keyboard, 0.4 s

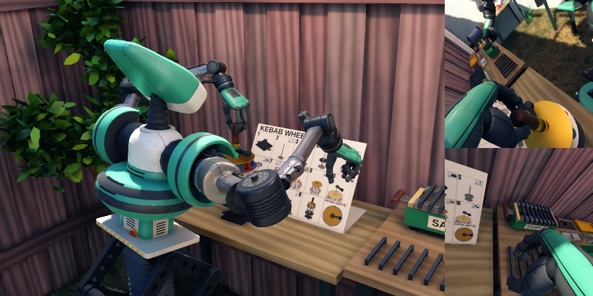R 306 586 1254, -7 99 16, 92 1 38, 34, tips 15 22 124, 24 71 126, 6 71 126, -10 40 66, -22 39 59. L 19 536 1594, 1 100 1, -63 0 78, 24, tips 16 -27 124, 23 -65 125, 5 -66 125, -10 -42 56, -22 -42 51. Base. Camera 888, -2 36 93, 100 5 0

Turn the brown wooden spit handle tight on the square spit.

R> x1 L> a1 s1 e25 x15
